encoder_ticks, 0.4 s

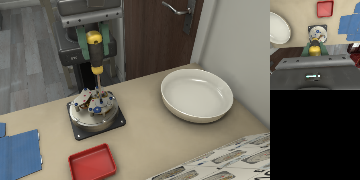R joints -3 31 70 0 79 0, 585 -39 236, 0 0 -100, 5 -100 0, 32. Torso joints 460. Camera 975 -101 485, -68 27 -69, 36 93 1
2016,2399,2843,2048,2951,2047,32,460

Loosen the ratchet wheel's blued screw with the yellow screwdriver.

2011,2395,2854,2048,2941,1769,0,460
